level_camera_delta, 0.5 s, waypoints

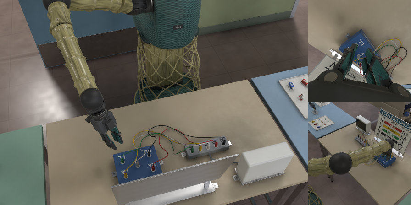R -196 1126 719, 28 93 -24, 64 1 77, 27. Camera 1275, -2 77 64, 100 3 0

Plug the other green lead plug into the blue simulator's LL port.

R514439557485525485529
